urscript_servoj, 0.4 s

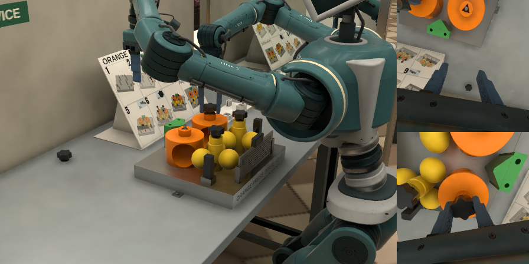R joints 112 5 -99 96 -68 81 -28, 370 61 147, -1 1 -100, 91 42 -1, 36. L joints 117 40 -93 85 -70 105 -130, 482 215 270, 0 0 -100, -4 100 0, 54. Torso joints 364. Base. Camera -269 1196 644, 47 -79 -40, -86 -52 1
servoj([1.9502, 0.0924, -1.7223, 1.6727, -1.1929, 1.4211, -0.4827]) # right
rq_move(172) # right
servoj([2.0416, 0.6992, -1.6283, 1.4885, -1.2281, 1.8392, -2.2725]) # left
rq_move(130) # left
set_torso([0.364])
set_base([0.000, 0.000, 0.0000])

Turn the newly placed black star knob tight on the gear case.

servoj([2.0513, 0.0783, -1.8200, 1.6734, -1.0967, 1.3330, 0.3467]) # right
rq_move(178) # right
servoj([2.0439, 0.6959, -1.6275, 1.4841, -1.2268, 1.8422, -2.2730]) # left
set_torso([0.362])
set_base([0.000, 0.000, 0.0001])
